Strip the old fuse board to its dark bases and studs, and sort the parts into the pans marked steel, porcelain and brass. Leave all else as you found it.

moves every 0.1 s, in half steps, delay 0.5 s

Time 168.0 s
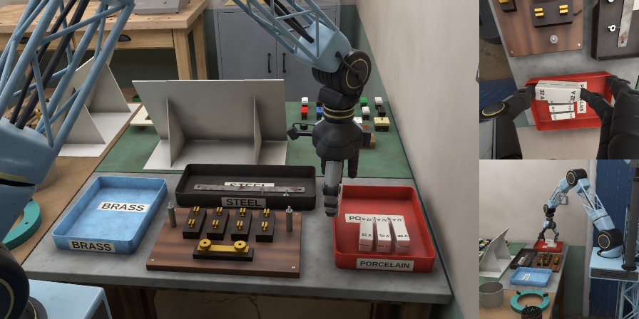C530 R548646458499600500531500595077t500446676i530594676m500546678r470594676e471505410

hold
hold
R500524502
R500548502
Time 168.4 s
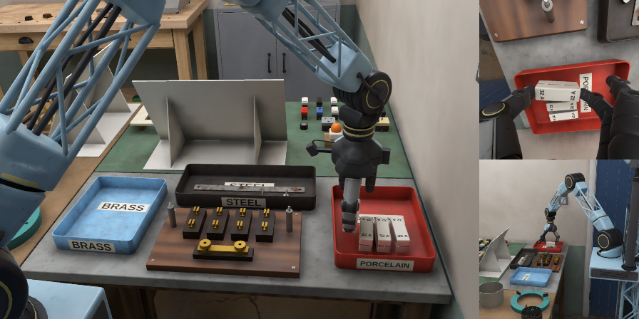C530 R553653457500600500532501595077t500446676i530594676m500546678r470594676e476510412

R500560502
R500548500e514524518
R498530498e508516512
R498518500e504510506
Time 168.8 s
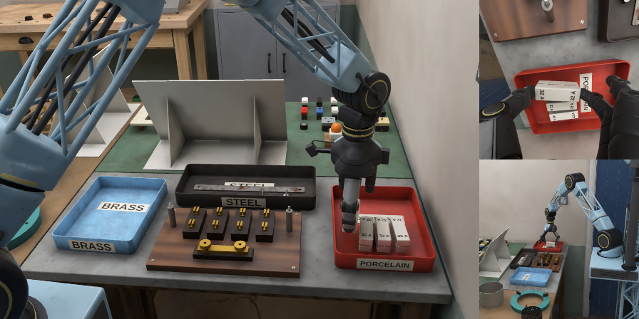C530 R552654457500600500532500595077t500446676i530594676m500546678r470594676e476510412

Re502504502
hold
hold
R500500500
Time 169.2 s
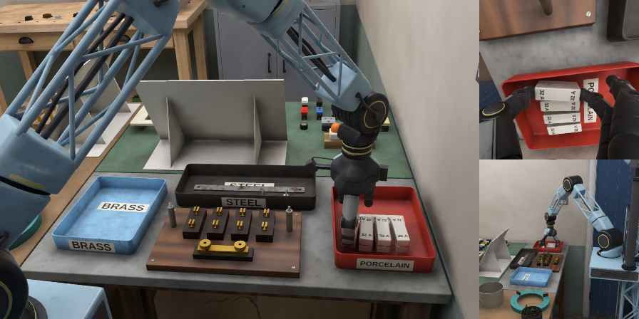C530 R552665457500600500532500595077t500446676i530594676m500546678r470594676e480516415

hold
Rt500519498m500471494
R500498500t500501500m500499500
Rt500499500m500501500
R500498500
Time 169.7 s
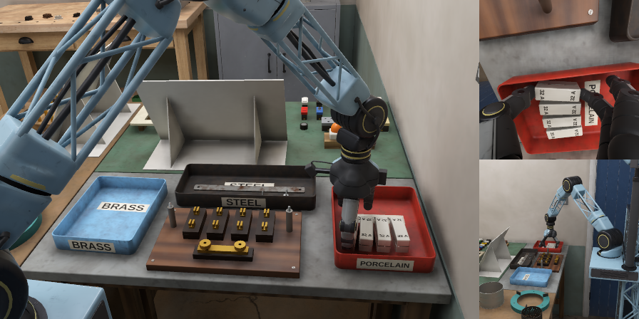C530 R552666457500600500532500595077t500446676i530594676m500546678r470594676e480516416

Rt500499500
Rm500499500
Rt500497501m500502500
Rt500497501m500503500
R500480500
R500448500t500497500i500509496m500503500r500509496
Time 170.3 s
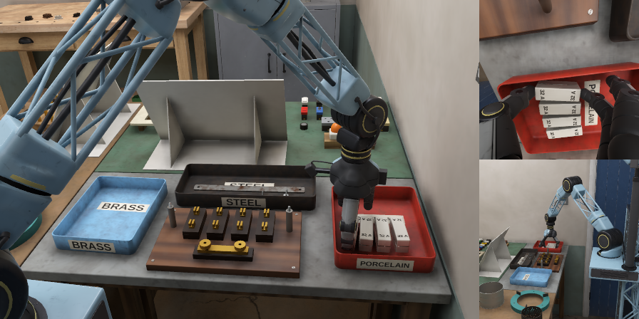C530 R552666457500600500532500595082t500444676i530594676m500549678r470594676e480516416

R498424500t500495499i500517491m500505500r500517491
R498420500t500494499i500517491m500508500r500517491
R500442500i500516490r500516490
R502472500i500515489r500515489
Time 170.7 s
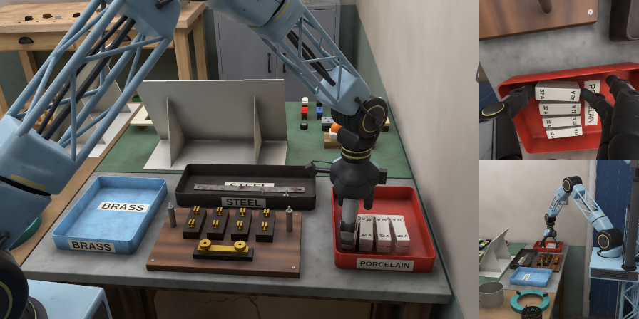C530 R552665457500600500532500595086t500441677i530594676m500550678r470594676e480516416

Rt500499500i500512491r500512491
R500500500t500501500i500508493r500508493
Rt500503500
Rt500503500i500502498r500502498
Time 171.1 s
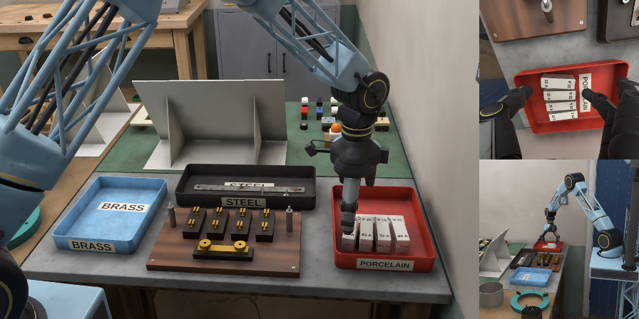C530 R552650457500600500532500595098t500436676i530612667m500558678r470612667e474508411

Rt500503500i500504496r500504496
Rt500501500i500503497m500502500r500503497
Rt500492502i500495504m500510502r500495504
Rt500484503i500483512m500518502r500483512
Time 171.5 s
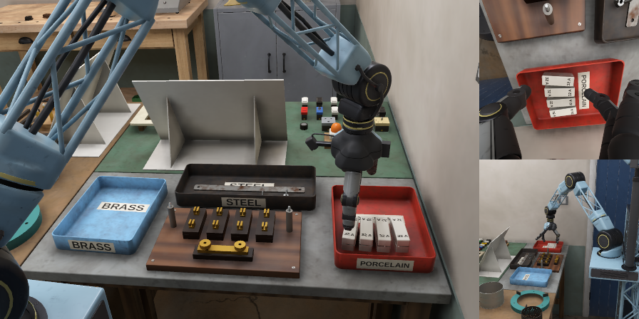C530 R552649457500600500532500595101t500434676i530622659m500559678r470622659e474508411

Rt500474500i500474515m500527500r500474515
Rt500481500i500478512m500518500r500478512
Rt500488499m500514498
Rt500492498i500494502r500494502
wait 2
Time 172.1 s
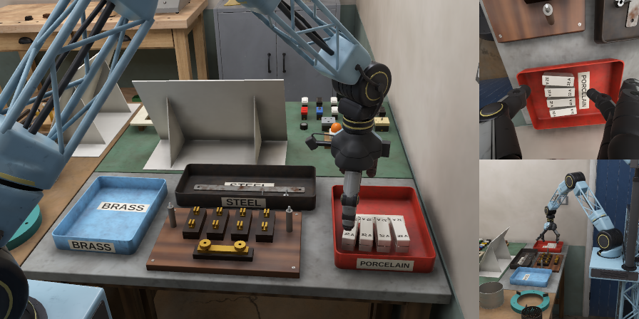C530 R552649457500600500532500595122t500427678i530609669m500572680r470609669e474508411

R490492498500522500500t500502499i500496500m500497500r500496500
R480484494500546500500t500507500i500493500m500493500r500493500
R466482493500574500500t500510500i500490500m500490500r500490500
R460490491500590500500t500511500i500490500m500489500r500490500
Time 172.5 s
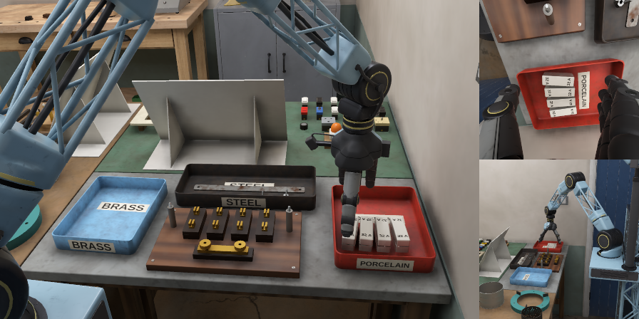C530 R552649457500600500532500595152t500410677i530592678m500590678r470592678e474508411

R458494491500600500500t500509499i500489499m500490499r500489499
R458496491500600500500t500508499i500489499m500489499r500489499
R458498489500600502500t500506500i500490500m500489500r500490500
R458498491500598502500t500506500i500490500m500489500r500490500
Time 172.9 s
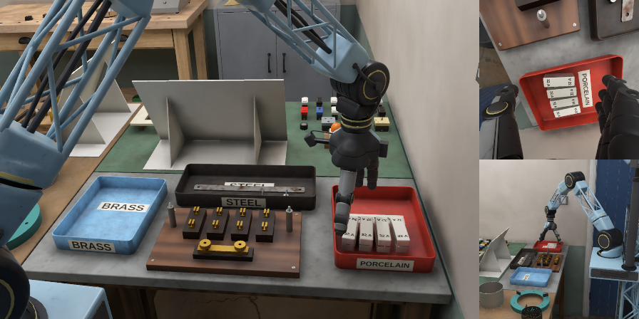C530 R550647457500600500551500586149t500413676i530585679m500585679r470585679e469506413

R458498491498598500500t500507500i500489500m500489500r500489500
R458500491498598500500t500508500i500488500m500489500r500488500
R458502491500598502500t500509500i500488500m500489500r500488500
R460500489500598502500t500509499i500488500m500488500r500488500e449500531
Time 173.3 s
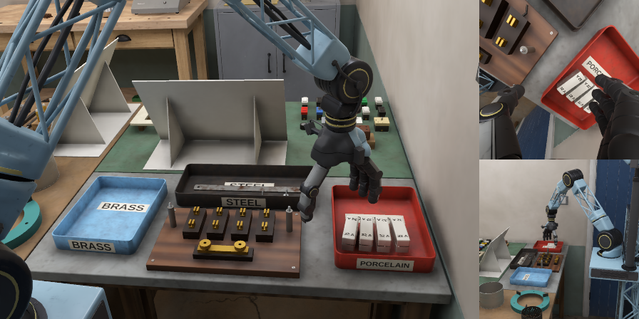C530 R541646455500600500595499532124t500423676i530571678m500571678r470571678e459503418

R458500489498600500500t500509500i500488500m500488500r500488500
R456500491498600500500t500510500i500488500m500488500r500488500
R458500491500598500500t500510500i500488500m500488500r500488500
R460500489500598500500t500511500i500488500m500488500r500488500
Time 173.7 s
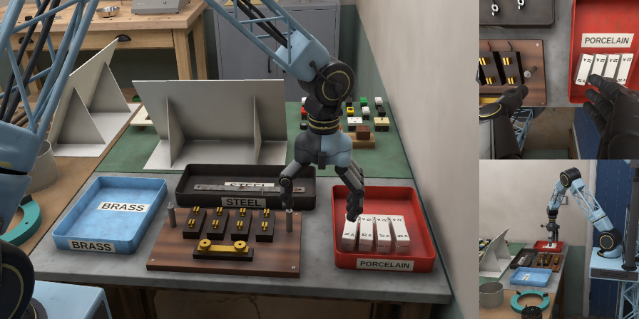C530 R533646453500600500593500463104t500431676i530559678m500559678r470559678e449501423

R458502491498598502500t500510500i500488500m500488500r500488500
R458500491498598502500t500510500i500488500m500488500r500488500
R460500491498598500500t500511500i500495500m500495500r500495500
R458500489500600500500t500512500i500495500m500495500r500495500
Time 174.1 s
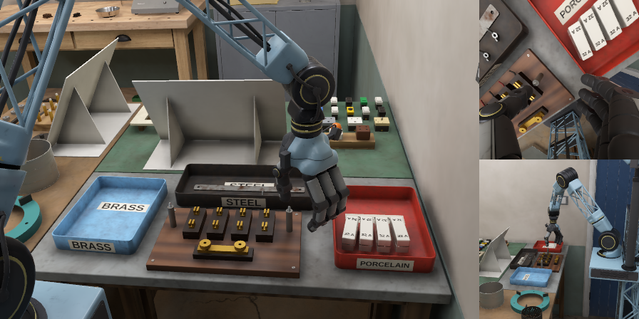C530 R524646450500600500547500411081t500440676i530545678m500545678r470545678e438501429

R458502491500600500500t500512500i500497500m500497500r500497500
R460500489500600500500t500512500
R460500489498598502500t500505500i500499500m500499500r500499500e437528539
R452502489498592502500t500511497i500493498m500493498r500493498e435526535
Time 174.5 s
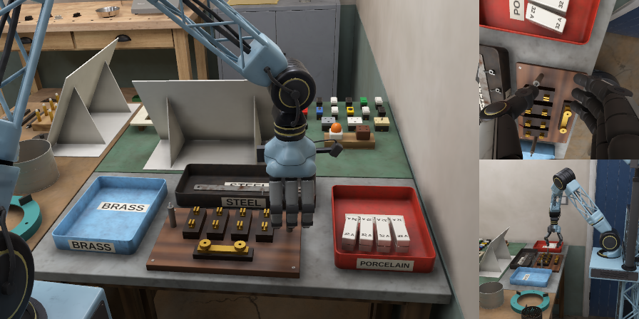C530 R516646448500600500479500402056t500451676i530531678m500531678r470531678e427503435

R430512485498566502500t500502500i500499500m500499500r500499500
R412524480500538500500t500505500
R430548481500514500500t500509498i500497500m500497500r500497500
R462564489t500519494i500491498m500491498r500491498
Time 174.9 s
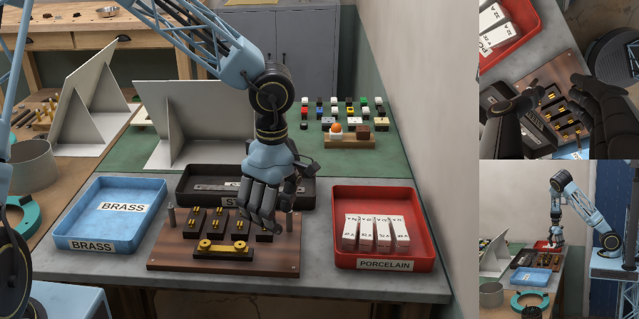C530 R508646446501600501420501440040t500464676i530528678m500528678r470528678e415506441

R490558496t500500501i500501500m500501500r500501500
R498534498t500495502i500504501
R498512500
Rm500504501
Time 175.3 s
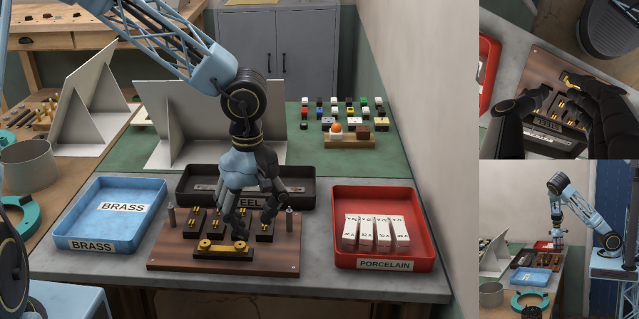C530 R493649443501600500403501478033t500469676i530526678m500526678r470526678e403507442

hold
hold
R502500500i500499500
R502502500t500504500i500496500m500496500r500497500
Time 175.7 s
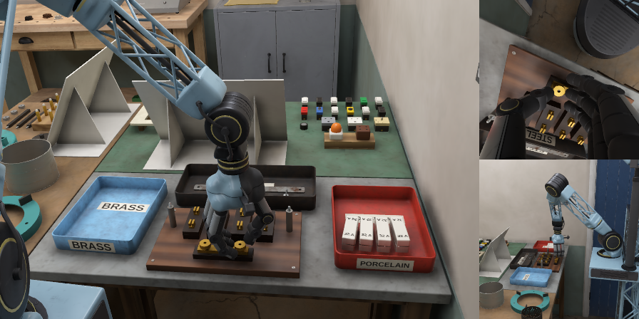C530 R490658442500600500403500477024t500476675i530524677m500523677r470523677e406510445

R502502500t500505500i500495500m500495500r500496500
Ri500495500m500495500
Rt500505500i500495500m500495500r500496500
Rt500504500m500496500r500496500
R500500500500494500500t500501500i500499500m500499500r500501500
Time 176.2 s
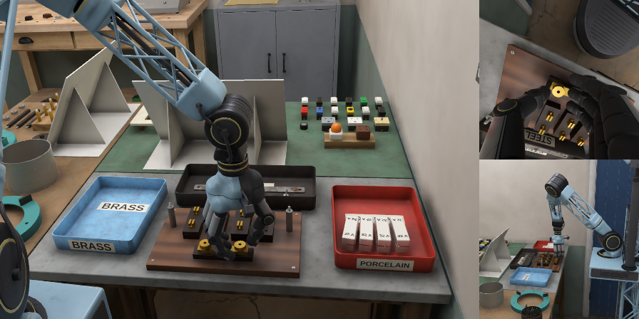C530 R490659442500600500403500477032t500471676i530526678m500527678r470526678e407510445

R500500500500462500500t500504498i500499499m500498499r500499500
R500502498500426500500t500509496i500497498m500495498r500498499
R500502498500406500500t500512496i500495498m500493498r500495499
R500500498500400500500m500493498
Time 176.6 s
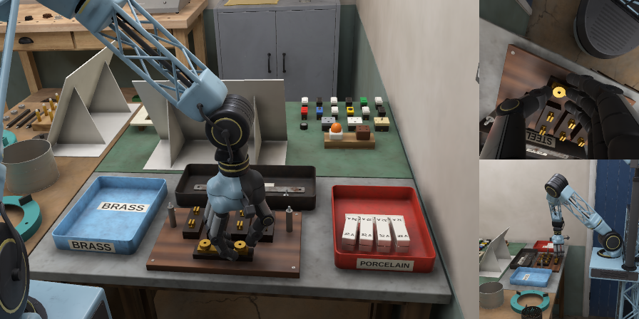C530 R491659442500600500403500477022t500476676i530520678m500522678r470522678e407511446

R498500500500398500500i500496499m500492498r500497499
R498500498500396500500r500498500
R498500498500396500500t500510497i500498500m500491498
R498500498500396500500m500491497r500498500
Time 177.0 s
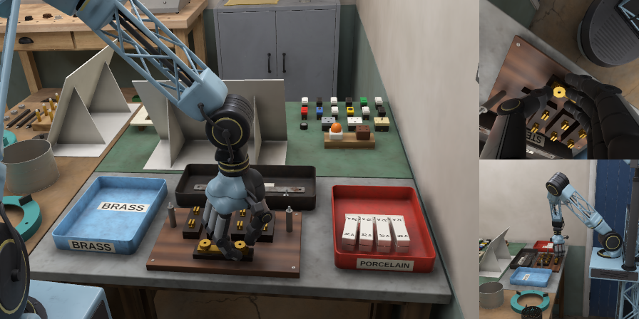C530 R491660442500600500416500446020t500478675i530518677m500522678r470520677e412506441

R498500496500396500500i500499500
R500500496500394500500i500499500m500490497
R500500496500392500500
R500500496500392500500m500491497
